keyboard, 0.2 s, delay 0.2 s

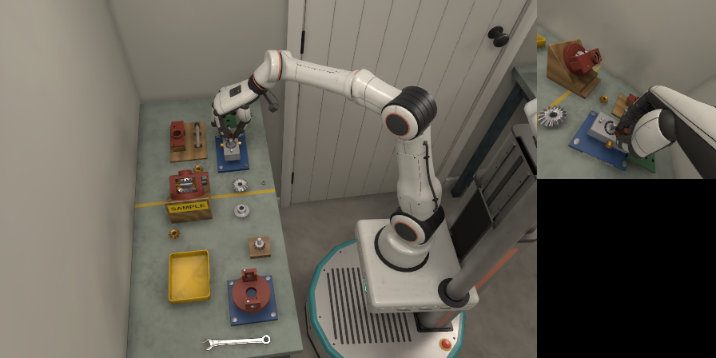R -124 1061 954, -7 100 -2, -100 -7 -6, 7, tips 21 47 177, 33 75 178, 9 76 177, -14 61 80, -31 59 72. Base. Camera 1147, 0 81 59, 100 0 0

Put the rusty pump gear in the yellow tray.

> r3 w1 x7
